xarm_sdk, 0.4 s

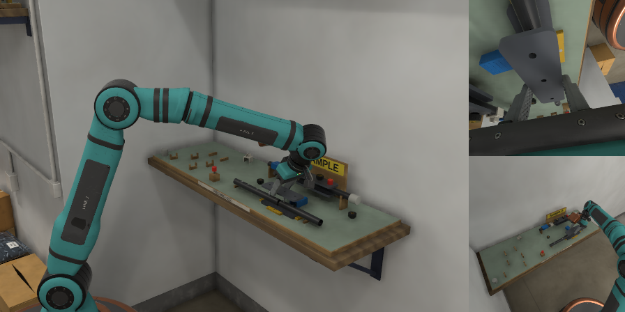R 540 -488 85, 20 50 -84, -93 36 0, 47. Camera -776 -1100 710, 81 48 -33, 51 -86 0
arm.set_servo_cartesian([540.1, -488.5, 85.0, -179.9, 32.5, -111.3])
arm.set_gripper_position(362)

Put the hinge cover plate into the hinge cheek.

arm.set_servo_cartesian([539.2, -488.8, 66.9, -179.9, 32.5, -111.3])
arm.set_gripper_position(285)
